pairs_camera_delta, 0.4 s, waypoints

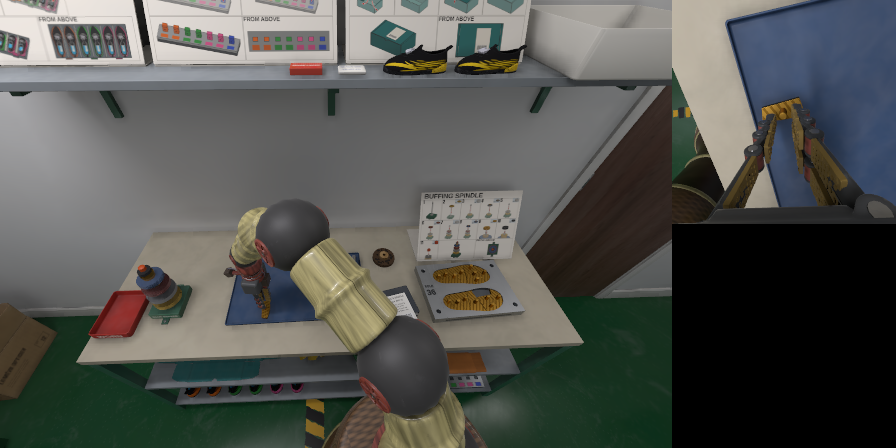R -262 277 961, -1 70 71, 9 -71 70, 21. Base. Camera 949, 0 -70 -71

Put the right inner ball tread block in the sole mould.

position x=-2 y=+18 z=+16 | base forward=+0 left=+0 turn_left=+0.0
